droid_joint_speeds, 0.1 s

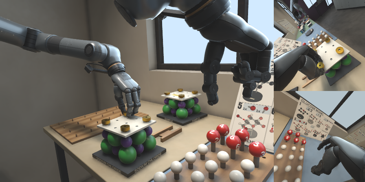R joints 47 111 -71 133 46 -48 86, 502 -400 244, 0 0 -100, 92 -40 0, 40, tips 17 8 124, 27 84 125, 6 44 75, -13 40 67. L joints 62 45 -75 103 84 -44 -21, 516 -25 128, 0 0 -100, -9 100 0, 17, tips 17 -30 123, 25 -66 124, 6 -63 124, -13 -40 60. Torso joints 735. Base. Camera 174 -570 329, 57 80 -20, 80 -59 -8

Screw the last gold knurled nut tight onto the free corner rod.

[-0.01, 0.01, 0.00, 0.00, 0.00, 0.02, 0.00, 0.59, 0.000, 0.000, 0.000, 0.000, 0.000, 0.000, 0.000, 0.000, 0.000, 0.000, 0.000, 0.000, 0.17, -0.60, 0.29, -1.00, 1.11, -1.26, -2.37, 0.98, 0.000, 0.000, 0.000, 0.000, 0.000, 0.000, 0.000, 0.000, 0.000, 0.000, -0.005, -0.015, 0.000, 0.000, 0.000, 0.00]
